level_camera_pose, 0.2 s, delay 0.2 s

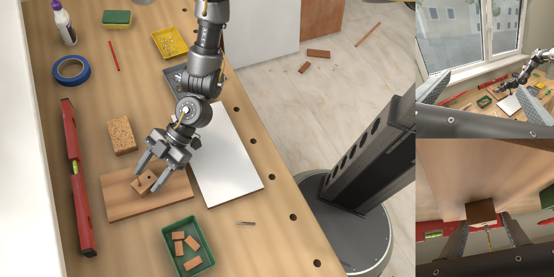R -127 779 332, -56 59 -58, 72 0 -69, 56. L 507 257 77, -97 7 22, 24 27 93, 110. Camera 1710, 3 86 50, 100 -3 0
R468695333444559442572500431056 L627564269403507522524527593110

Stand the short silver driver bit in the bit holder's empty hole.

R478681336448567448568495427052
